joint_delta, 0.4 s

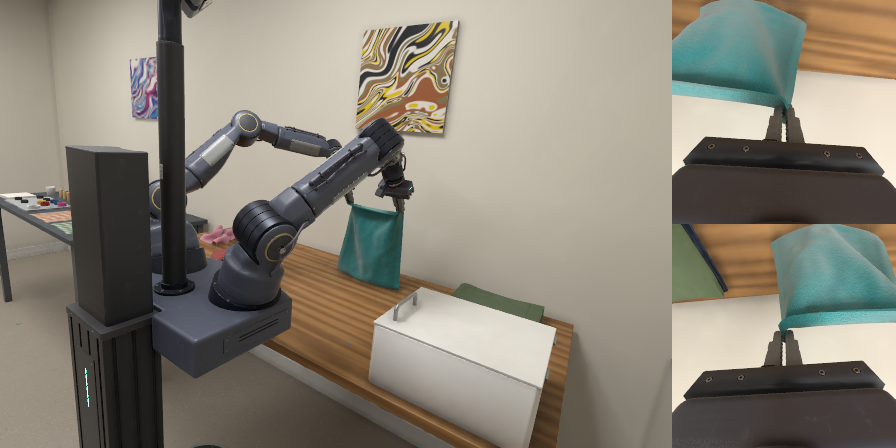R joints 10 46 31 64 -59 49 29, 720 -202 323, 59 1 -81, -1 100 0, 5. L joints -20 55 8 54 -49 52 42, 717 16 325, 59 0 -81, -1 100 0, 5. Torso joints 592. Base. Camera -474 -757 550, 80 56 -23, 58 -81 8

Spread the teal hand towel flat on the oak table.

R501498500503500499500501 L499501499499500501501499 B500500500
